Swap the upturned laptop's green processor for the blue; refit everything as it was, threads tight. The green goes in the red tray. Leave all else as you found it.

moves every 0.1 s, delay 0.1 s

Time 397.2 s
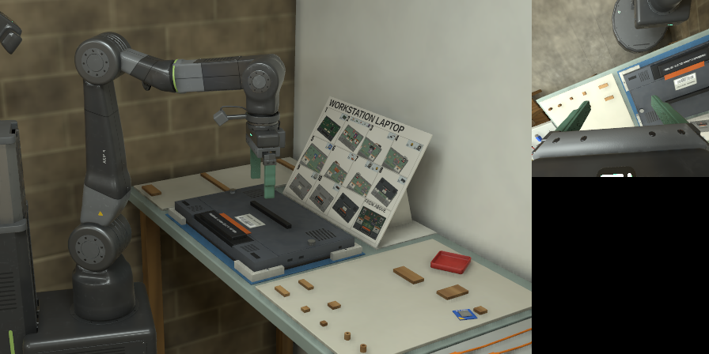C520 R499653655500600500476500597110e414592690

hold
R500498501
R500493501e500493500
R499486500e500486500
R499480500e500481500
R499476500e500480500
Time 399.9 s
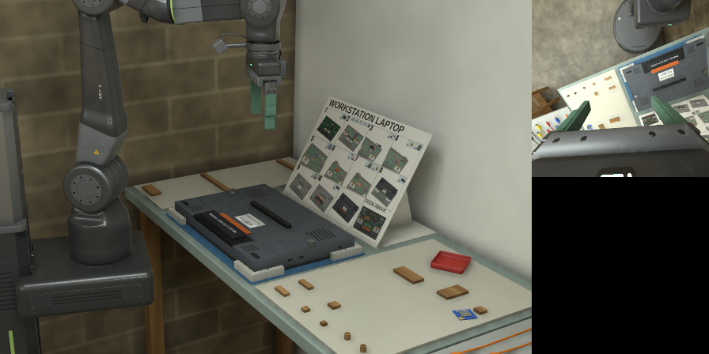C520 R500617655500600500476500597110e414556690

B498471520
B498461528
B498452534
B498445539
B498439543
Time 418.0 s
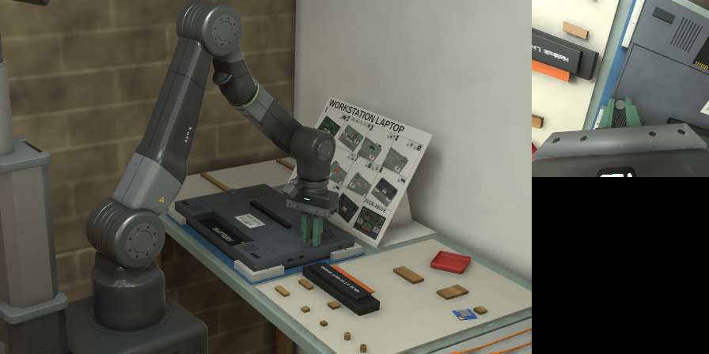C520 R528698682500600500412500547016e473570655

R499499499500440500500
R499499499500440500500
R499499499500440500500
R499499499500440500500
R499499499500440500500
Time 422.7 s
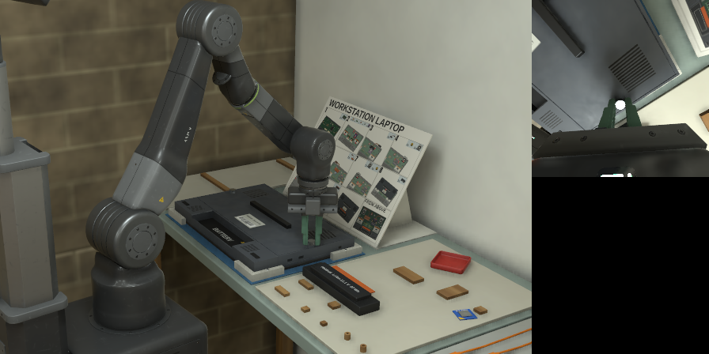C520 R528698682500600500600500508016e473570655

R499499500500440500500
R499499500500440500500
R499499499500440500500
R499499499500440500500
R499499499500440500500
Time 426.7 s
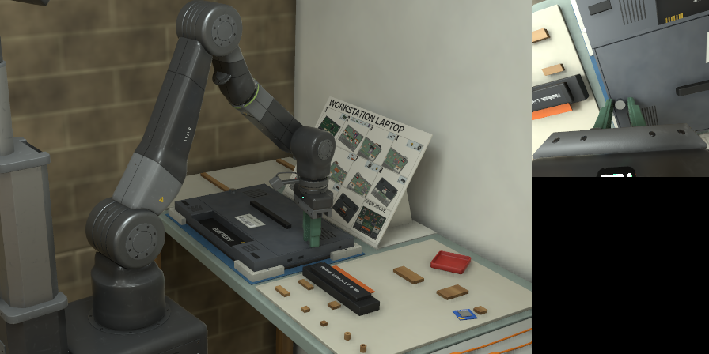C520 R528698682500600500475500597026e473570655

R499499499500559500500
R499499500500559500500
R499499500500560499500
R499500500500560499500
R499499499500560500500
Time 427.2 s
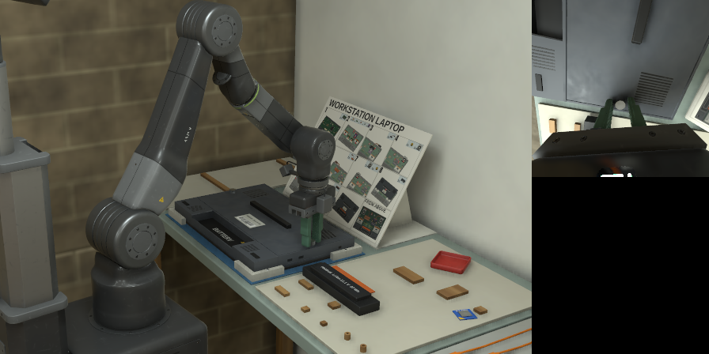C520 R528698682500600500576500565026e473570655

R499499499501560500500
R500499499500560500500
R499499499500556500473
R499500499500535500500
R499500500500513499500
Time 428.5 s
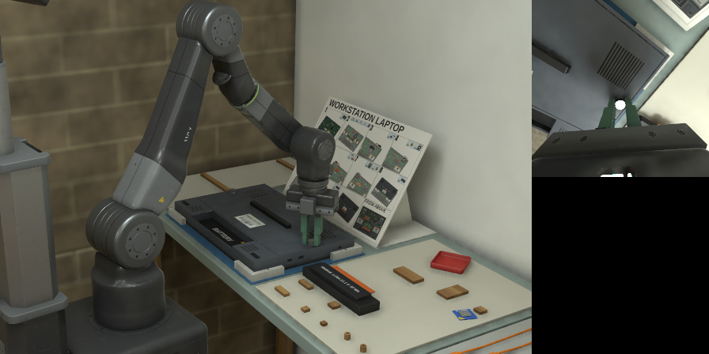C520 R528698682500600500597500474016e473570655

R499499500500440500500
R499499500500440500500
R499499500500440500500
R499499500500440500500
R499499500500440500500
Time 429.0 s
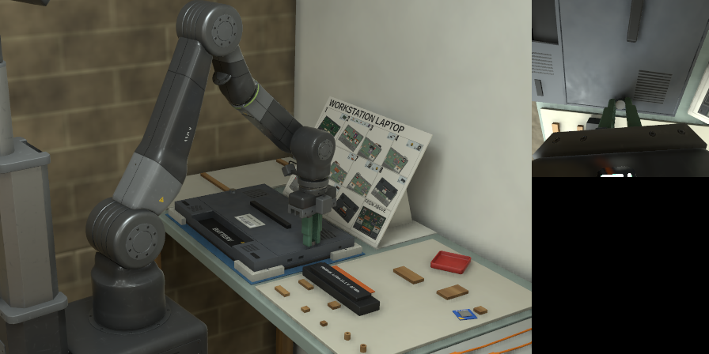C520 R528698682500600500565500576016e473570655

R499499500500440500500
R499499499500440500500
R499499499500440500500
R499499499500440500500
R499499499500440500500
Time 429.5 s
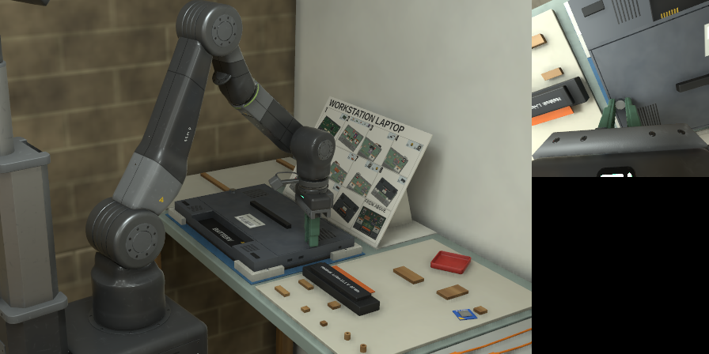C520 R528698682500600500460500592016e473569655

R499499499500440500500
R499499499500440500500
R499499499500440500500
R499499499500440500500
R499499499500440500500
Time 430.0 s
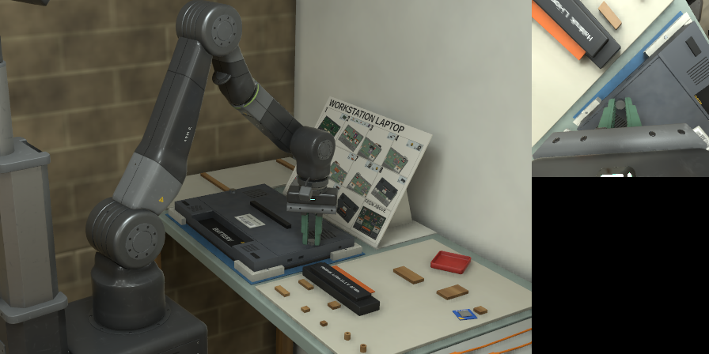C520 R528698682500600500400500504016e473569655

R499499499500440500500
R499499499500440500500
R499499499500440500500
R499499499500440500500
R499499499500440500500
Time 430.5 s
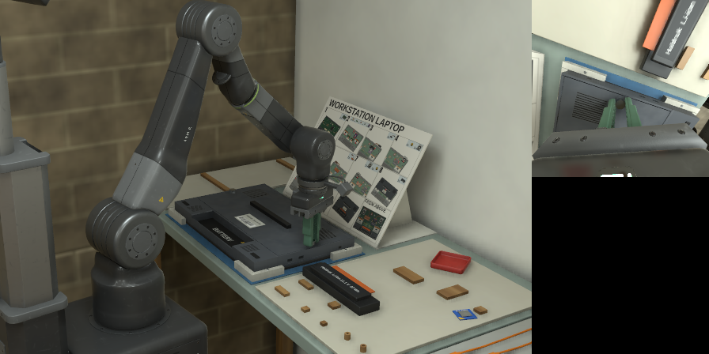C520 R528698682500600500453500412016e473569655

R500499499500444500510
R500499499500465500500
R500499499500487500500
hold
hold
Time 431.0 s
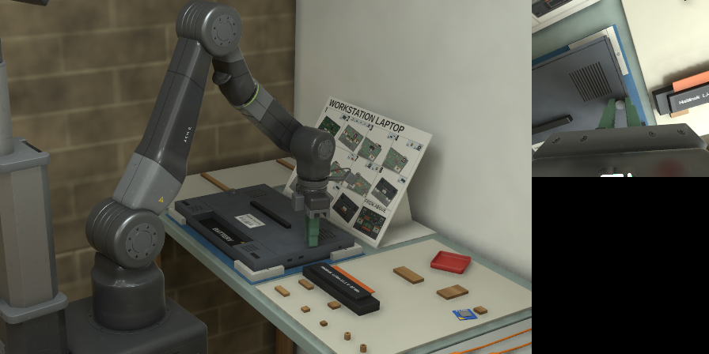C520 R528698682500600500527500404020e473569655

hold
R499499500500505500500
R499499500500525500500
R499500500500547500500
R499500499500558500500
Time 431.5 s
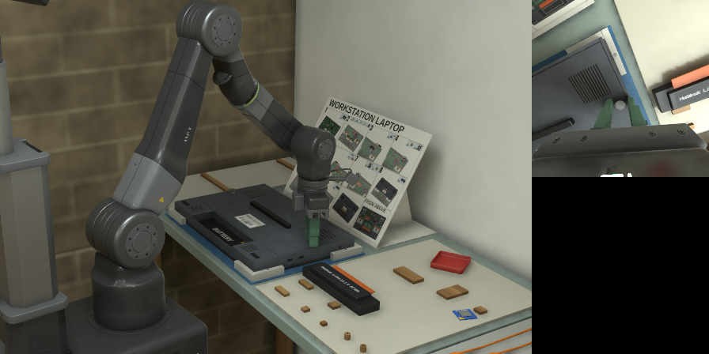C520 R528697682500600500511500401026e473569655

R499499499500560500500
R499499499500560500500
R499499499500560500500
R499499499500560500500
R499499500500560500500
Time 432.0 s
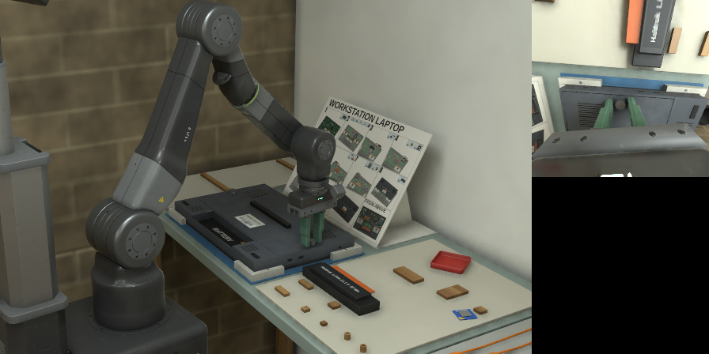C520 R528698682500600500417500445026e473569655

R499500500500560500500
R499500499500560500500
R499499499500560500500
R499499499500559500500
R499499500500559500500
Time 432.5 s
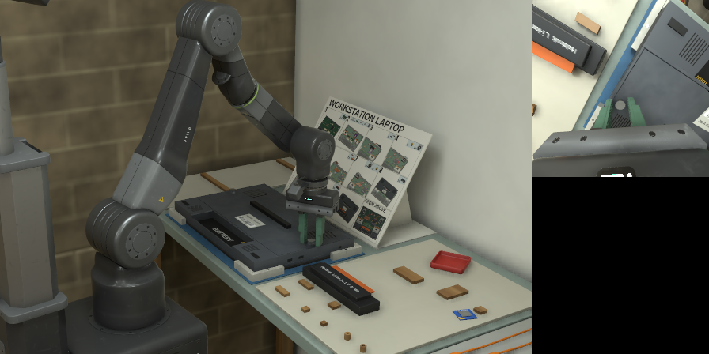C520 R528698682500600500414500551026e473569655

R499500500500560500500
R500500499500560500500
R500499499500560500500
R499499499500560500500
R499499499501560500500
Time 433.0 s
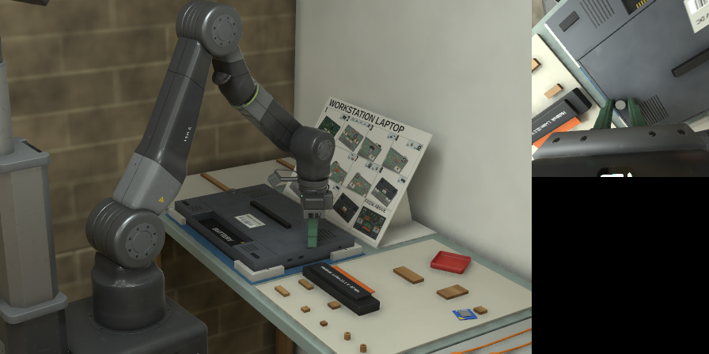C520 R528698682500600500508500600026e473569655

R499499499501560500500
R499499499500560500500
R499500500500560500500
R499500500500560500500
R499499499500560500500
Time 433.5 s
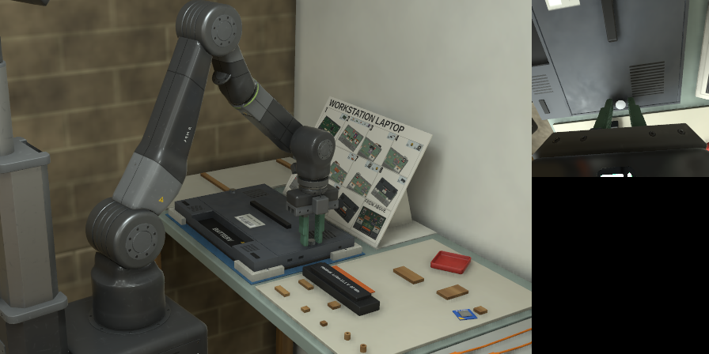C520 R528698682500600500593500536026e473569655

R499499499500556500473
R499499500500535500500
hold
R500499499500502500500
hold
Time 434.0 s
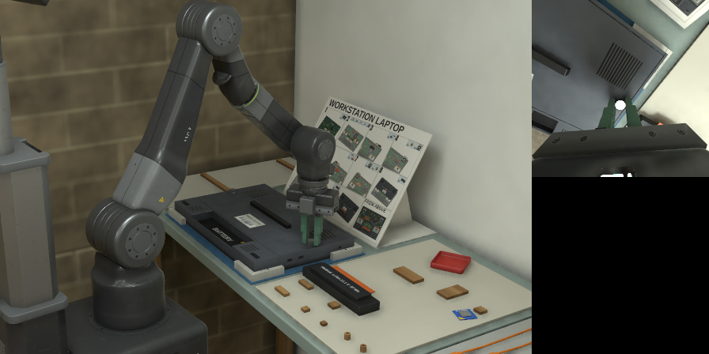C520 R528697682500600500592500462017e473569655

hold
hold
hold
R499499499500475500500
R499499499500450499500
R499499499500441500500
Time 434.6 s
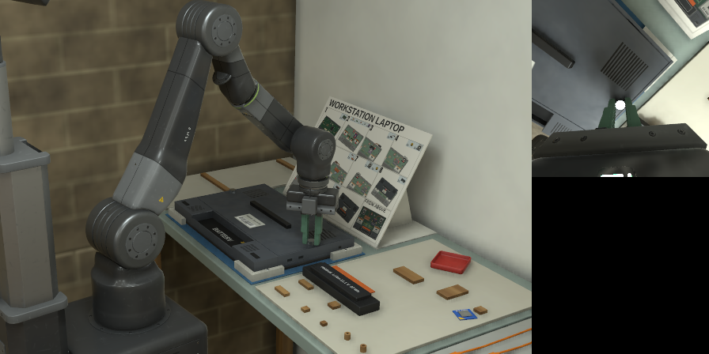C520 R528697682500600500599500486016e473569655

R499499499500440500500
R499499499500440500500
R499500499500440500500
R499499499500440500500
R500499499500440500500
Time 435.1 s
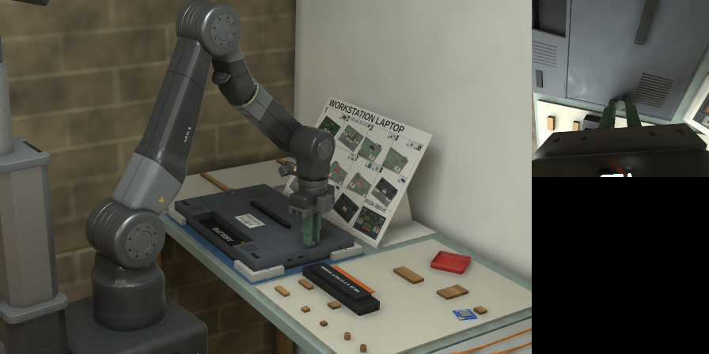C520 R528697682500600500565500576016e473569655

R500500499500440500500
R500500499500440500500
R500499499500440500500
R499499499500440500500
R499500499500440500500
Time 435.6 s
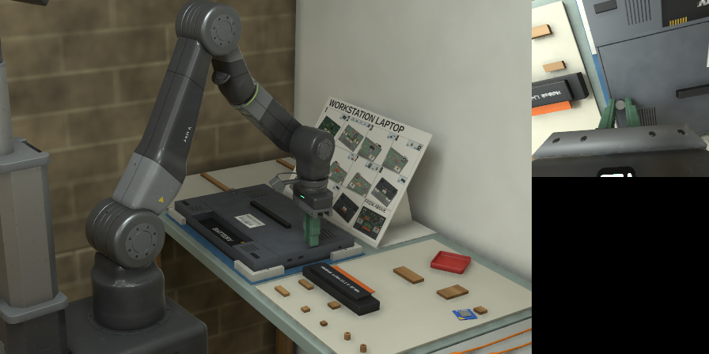C520 R528697682500600500460500592016e473569655

R499500499500440500500
R499499499500440500500
R499499499500440500500
R499499499500440500500
R499499499500440500500
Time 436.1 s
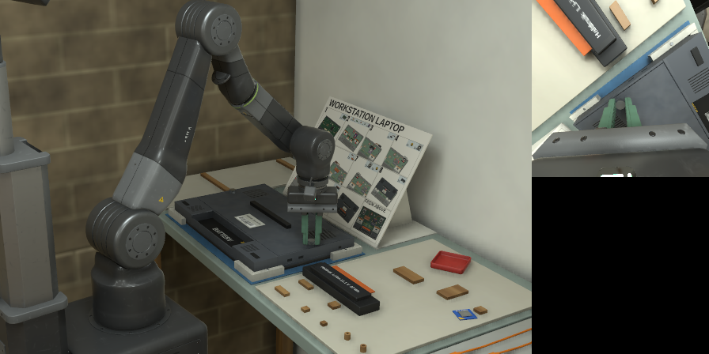C520 R528697682500600500400500493016e472569655

R499499499500440500500
R499499499500440500500
R499499499500440500500
R499499499500440500500
R499499499500440500500
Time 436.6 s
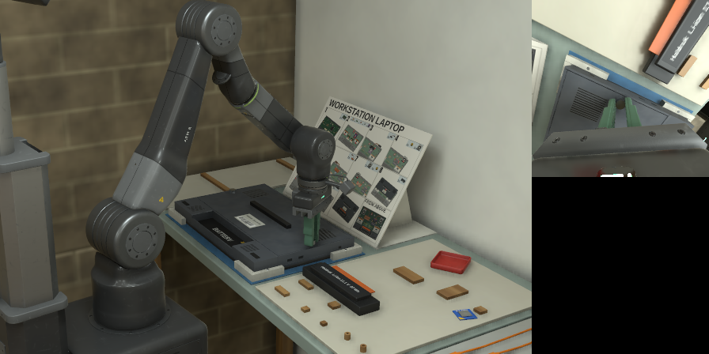C520 R528697682500600500463500407016e473569655

R499499499500444500510
R499499499500465500500
hold
R499500499500498500500
R500500500500504500500
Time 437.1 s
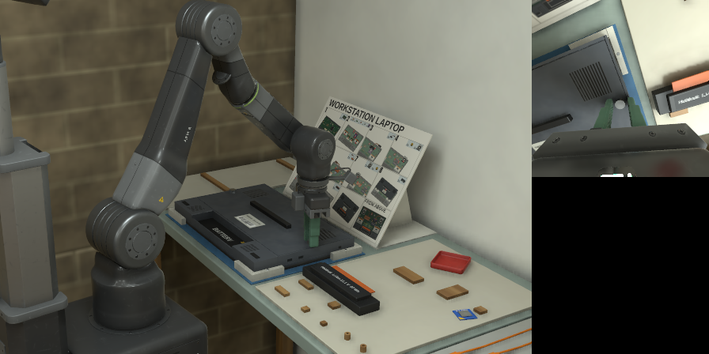C520 R528697682500600500527500404026e473569655

R500500500500525500500
R499499500500548500500
R499499499500558500500
R499499499500559500500
R499499499500560500500
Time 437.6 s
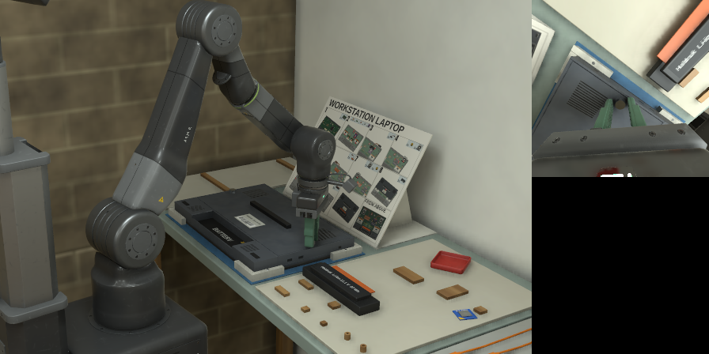C520 R528697682499600500459500409026e473569655

R499499500500560500500
R500499500499560500500
R500499500499560500500
R499500499500560500500
R499500499500560500500
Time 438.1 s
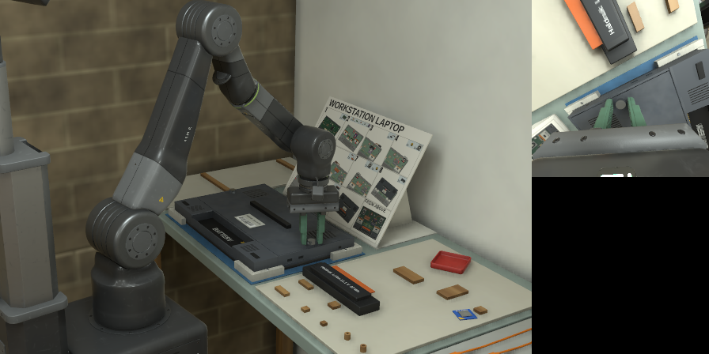C520 R528697682500600500400500497026e473569655

R499499499500560500500
R499499500500560500500
R499499499500560500500
R499500499500560500500
R499500499500560500500
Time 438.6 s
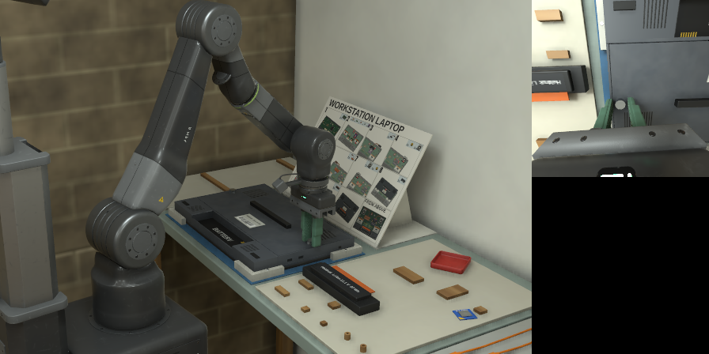C520 R528697682500600500454500589026e473569655

R499499500500560500500
R499499500500560500500
R499499499500560500500
R500499499500560500500
R500499499500560500500
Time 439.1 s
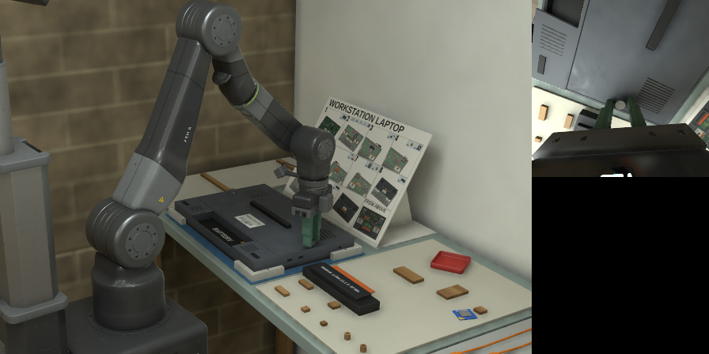C520 R528697682500600500560500580026e473569655

R499500500500559500500
R499500500500559499500
R499499499500560499500
R499499499500556500474
R499499499500535500500
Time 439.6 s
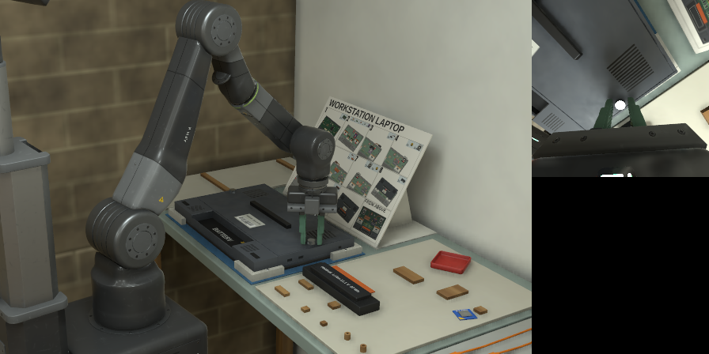C520 R528697682500600500598500482026e473569655

R499499499500513500500
hold
hold
hold
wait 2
R499500500500475500500
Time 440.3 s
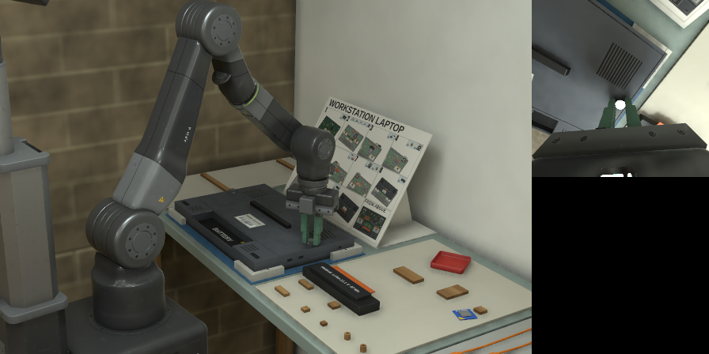C520 R528697682500600500592500462016e473569655

R499500500500450500500
R499500500500441500500
R499500500500441500500
R499500500500440500500
R499500500500440500500
